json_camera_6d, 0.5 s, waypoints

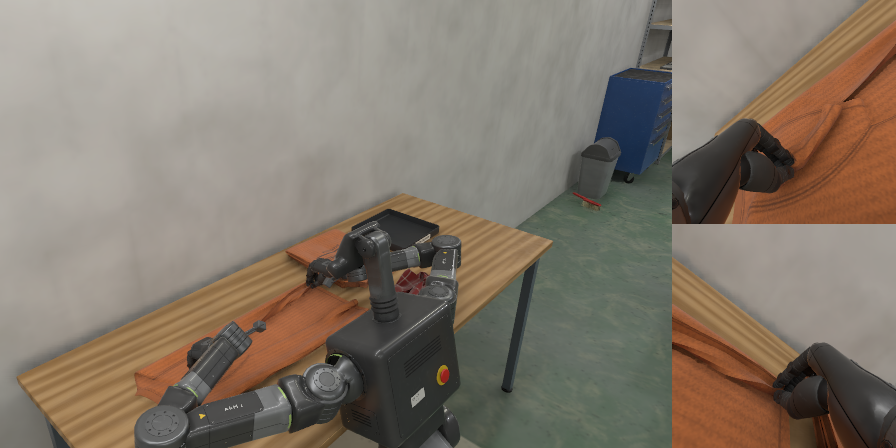R -83 205 1804, -36 66 66, -65 -68 33, 0, tips 15 40 124, 22 53 126, 4 52 125, -12 49 121, -28 52 110. L -333 388 1398, -13 84 52, 72 44 -53, 0, tips 14 -41 124, 21 -53 126, 4 -52 125, -13 -50 122, -28 -51 110. Base. Camera 992, 2 -90 -43
{"right": {"position": [-0.083, 0.205, 1.804], "rotation": [-0.668, 0.315, -0.674, -0.652, -0.684, 0.327], "gripper": 0.000, "thumb": [0.015, 0.040, 0.124], "index": [0.022, 0.053, 0.126], "middle": [0.004, 0.052, 0.125], "ring": [-0.012, 0.049, 0.121], "little": [-0.028, 0.052, 0.110]}, "left": {"position": [-0.333, 0.388, 1.398], "rotation": [0.676, -0.306, 0.671, 0.725, 0.440, -0.530], "gripper": 0.000, "thumb": [0.014, -0.041, 0.124], "index": [0.021, -0.053, 0.126], "middle": [0.004, -0.052, 0.125], "ring": [-0.013, -0.050, 0.122], "little": [-0.028, -0.051, 0.110]}, "base": [0.000, 0.000, 0.000]}

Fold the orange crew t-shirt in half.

{"right": {"position": [-0.083, 0.203, 1.803], "rotation": [-0.669, 0.312, -0.675, -0.700, -0.570, 0.430], "gripper": 0.038, "thumb": [0.015, 0.021, 0.125], "index": [0.021, 0.072, 0.126], "middle": [0.004, 0.072, 0.126], "ring": [-0.013, 0.073, 0.121], "little": [-0.027, 0.075, 0.109]}, "left": {"position": [-0.333, 0.386, 1.397], "rotation": [0.671, -0.308, 0.674, 0.737, 0.377, -0.561], "gripper": 0.038, "thumb": [0.015, -0.021, 0.124], "index": [0.021, -0.073, 0.125], "middle": [0.004, -0.073, 0.125], "ring": [-0.013, -0.073, 0.122], "little": [-0.027, -0.074, 0.110]}, "base": [0.000, 0.000, 0.000]}
